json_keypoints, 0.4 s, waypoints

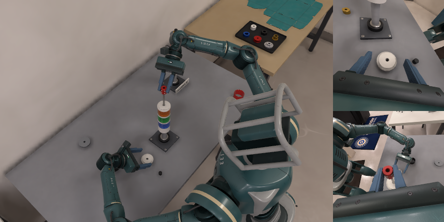R 469 -40 373, -29 77 -58, 94 35 0, 23. L 458 119 42, -28 -77 -57, -94 34 0, 80. Base. Camera -38 552 1239, 39 -47 -79, -77 -64 0
{"right": {"points": [502.9, -131.9, 441.8, 448.5, -47.5, 372.7, 488.8, -32.5, 372.6]}, "left": {"points": [491.4, 211.1, 111.1, 410.8, 135.6, 42.6, 504.9, 101.7, 42.2]}, "base": [0.0, 0.0, 0.000]}

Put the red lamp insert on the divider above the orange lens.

{"right": {"points": [503.3, -132.0, 377.2, 452.0, -46.4, 308.2, 486.0, -33.8, 308.1]}, "left": {"points": [491.5, 211.0, 111.0, 410.9, 135.5, 42.5, 505.1, 101.6, 42.1]}, "base": [0.0, -0.1, 0.000]}
